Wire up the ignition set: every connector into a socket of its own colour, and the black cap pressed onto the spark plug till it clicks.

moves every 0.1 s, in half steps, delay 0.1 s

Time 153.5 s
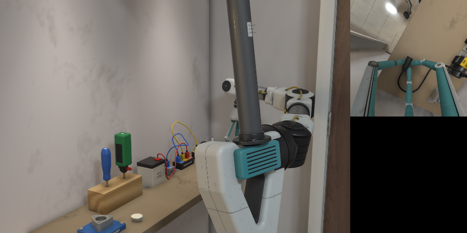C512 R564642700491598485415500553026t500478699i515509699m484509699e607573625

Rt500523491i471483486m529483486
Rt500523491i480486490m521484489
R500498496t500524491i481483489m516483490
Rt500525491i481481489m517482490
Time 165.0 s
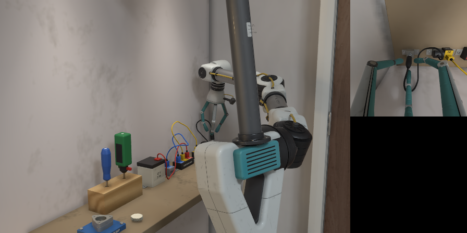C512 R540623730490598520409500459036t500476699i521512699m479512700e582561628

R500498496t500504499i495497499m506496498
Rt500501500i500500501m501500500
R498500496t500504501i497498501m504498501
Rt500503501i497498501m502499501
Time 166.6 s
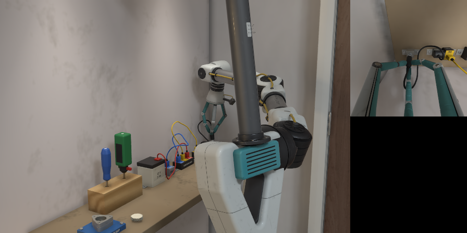C512 R540623730491598520409500459011t500488698i511508699m491505699e581561629

R506502494
R504508494
R504514494
R502520494t500526490i466478482m533481482
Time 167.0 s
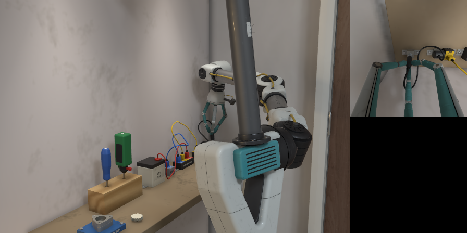C512 R540623730490597520409500458011t500489698i510508699m491505699e582561629

R502526496t500529488i462476479m537479479
R502530496t500532485i459474475m541477475
R502536496
R502540496t500531486
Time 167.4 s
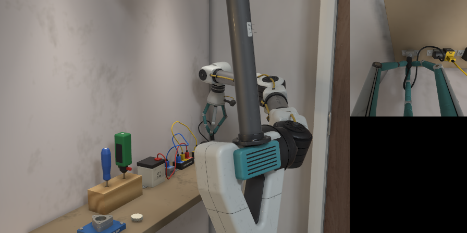C512 R540625729490597521409500459010t500490697i507511698m489503699e583562629

R500538498i463472477
R498530498
hold
hold
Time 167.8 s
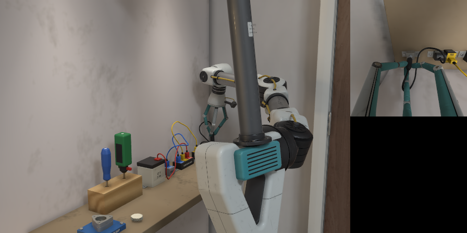C512 R541626729490597521409500459011t500491696i503513697m487500699e584563629

R496512498
R496496498t500529488i467470478m543481476e482494501
R494494496t500519493i478477486m532488484
R496494496t500499500i500489497m509501496
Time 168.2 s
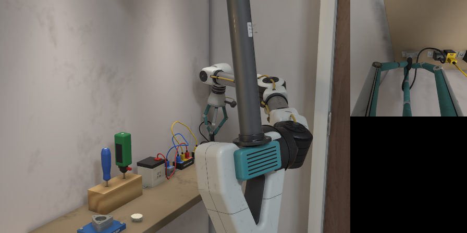C512 R541626729491597520409500458011t500491696i503513698m487499699e583562629

R496494494500500500500t500486503i517499502m492510500
Rt500484503i518504502m490512501
Rt500486503i518503502m489514502
Rt500496501i507501501m492510501
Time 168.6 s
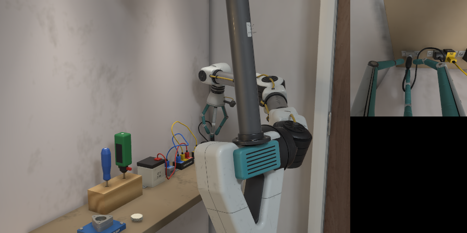C512 R540625729491598520409500458038t500474700i521514699m478511699e583561629

R500496494i501499500m496507500
R500496494i498499500
R500480494m499501500
R501460490m500499500
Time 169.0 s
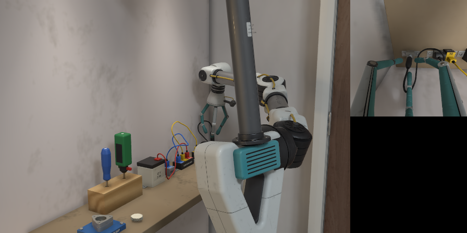C512 R541625729491598520409500458042t500474700i522513700m475518699e583561628

R503436488m501498500
R506422478m501497500
R519418459m501497500
R535424436m501497500e580470478
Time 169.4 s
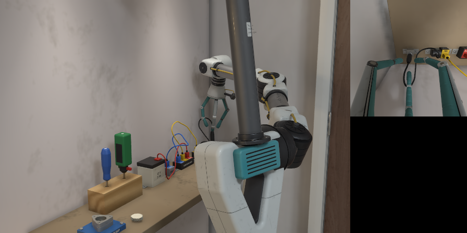C512 R541614727491597520409500458040t500474700i522513700m476515699e585557627

R556438422m502498500
R570454419
R576470427
R573478441
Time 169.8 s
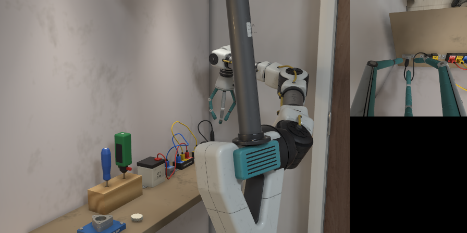C512 R553605714491597521409500458038t500474700i522513700m478513699e605555622

R564482451
R551486460
R534490472
hold
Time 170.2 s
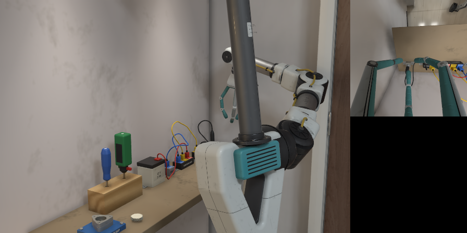C512 R562603708491597521409500458038t500474700i522513700m478513699e616558618

hold
hold
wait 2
Re496496500
R500500496
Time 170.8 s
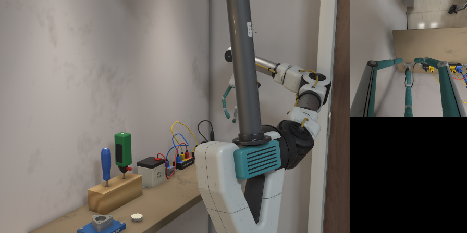C512 R562603708491598520409500458038t500474700i522513700m478513699e617558618

hold
hold
hold
hold
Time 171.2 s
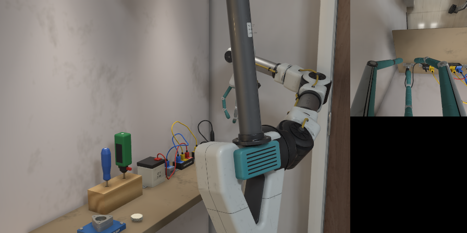C512 R562603708491598520409500458038t500474700i522513700m478513699e617557618

hold
hold
hold
hold
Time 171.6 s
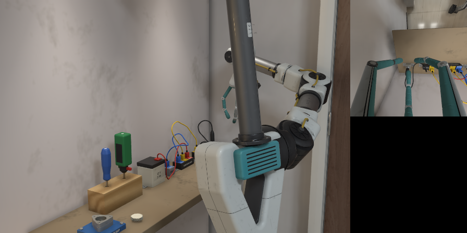C512 R562603708491598520409500458038t500474700i522513700m478513699e617557618

hold
hold
hold
hold
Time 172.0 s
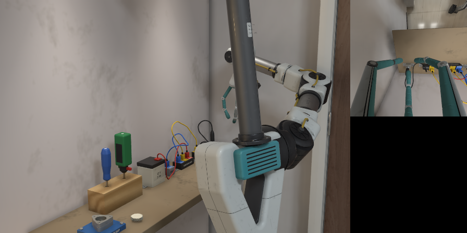C512 R562603708491598520409500458038t500474700i522513700m478513699e617557618

done
